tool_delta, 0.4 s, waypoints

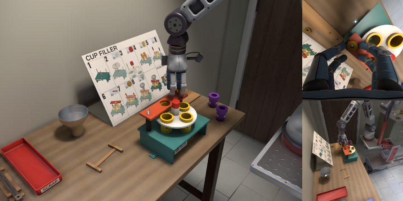R 87 493 831, 1 100 0, 9 0 -100, 32, tips 18 -24 147, 18 24 147, -18 23 146, -18 -23 146. Base. Camera 657, 0 55 84, 100 1 0

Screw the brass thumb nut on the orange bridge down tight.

R507513500501500403499t500499500i500500500m500500500r500501500
